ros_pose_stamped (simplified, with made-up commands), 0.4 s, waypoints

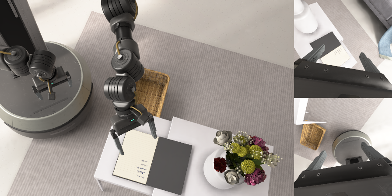R 309 54 655, 0 0 -100, 0 -100 0, 110. L 669 217 787, 63 -1 -78, -2 -100 0, 110. Camera 872 53 1759, -31 25 -92, 48 87 8
right_pose: {position: {x: 0.3086, y: 0.0536, z: 0.6547}, orientation: {x: -1.000, y: -0.001, z: 0.001, w: 0.002}}
right_gripper: {position: 0.1100}
left_pose: {position: {x: 0.6691, y: 0.2172, z: 0.7870}, orientation: {x: 0.942, y: -0.007, z: 0.335, w: 0.003}}
left_gripper: {position: 0.1100}

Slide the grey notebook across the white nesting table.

right_pose: {position: {x: 0.3089, y: 0.0530, z: 0.5507}, orientation: {x: -1.000, y: -0.001, z: 0.001, w: 0.001}}
left_pose: {position: {x: 0.6690, y: 0.2177, z: 0.6828}, orientation: {x: 0.942, y: -0.007, z: 0.335, w: 0.003}}
